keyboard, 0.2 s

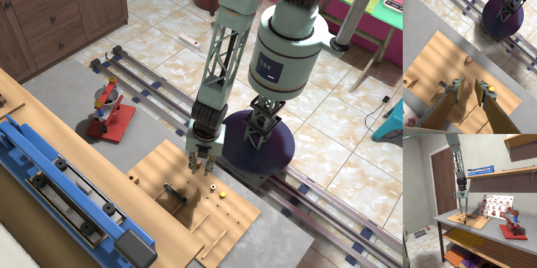R 77 1141 683, -1 100 2, 99 1 -15, 34. Camera 1262, 6 80 59, 100 -7 0

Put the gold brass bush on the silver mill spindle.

> d25 f21 s24 q1
